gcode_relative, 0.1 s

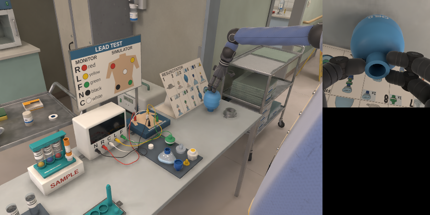R 837 -679 156, 22 7 -97, -28 96 1, 27, tips 0 -26 160, 15 23 161, -15 24 161. Base. Camera 31 584 862, 61 -61 -50, -69 -72 2

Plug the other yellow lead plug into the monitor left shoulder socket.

G91 G1 X0.0 Y0.0 Z0.0 A0.0 B0.0 C0.0 S10.4
M100 (thumb) 0.0 6.0 -3.4
M100 (index) 0.0 -4.8 -2.1
M100 (middle) 0.0 -4.4 -2.3
